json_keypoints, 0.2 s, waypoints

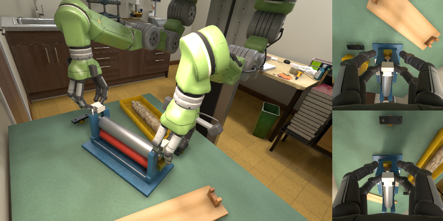R 662 -158 1008, 0 11 -99, -100 -1 0, 39, tips 18 -28 147, 18 28 146, -18 20 146, -18 -20 145. L 660 161 1008, 1 -13 -99, 100 1 1, 51, tips 18 34 146, 18 -34 146, -18 -20 145, -18 20 145. Base. Camera 955 312 1336, -72 -43 -54, -57 81 11
{"right": {"points": [662.7, -171.3, 1127.4, 692.1, -157.7, 1008.1, 632.7, -158.3, 1008.2], "thumb": [18.4, -27.6, 146.5], "index": [18.4, 27.8, 146.5], "middle": [-18.4, 20.4, 145.6], "ring": [-18.4, -20.1, 145.5]}, "left": {"points": [659.0, 176.1, 1127.2, 695.6, 161.5, 1008.3, 624.2, 160.4, 1008.0], "thumb": [18.2, 33.6, 146.1], "index": [18.4, -33.8, 146.3], "middle": [-18.4, -20.1, 144.5], "ring": [-18.4, 20.3, 144.6]}, "base": [0.0, 0.0, 0.000]}

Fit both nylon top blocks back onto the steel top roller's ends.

{"right": {"points": [663.1, -171.3, 1115.5, 692.4, -157.3, 996.2, 633.0, -157.9, 996.4], "thumb": [18.4, -27.8, 146.6], "index": [18.4, 27.6, 146.5], "middle": [-18.4, 0.5, 137.7], "ring": [-18.4, -0.3, 137.6]}, "left": {"points": [659.3, 177.6, 1114.1, 695.9, 161.7, 995.4, 624.4, 160.3, 995.1], "thumb": [18.2, 33.7, 146.1], "index": [18.4, -34.3, 146.4], "middle": [-18.4, -0.5, 136.6], "ring": [-18.4, 0.7, 136.7]}, "base": [0.0, 0.1, 0.000]}
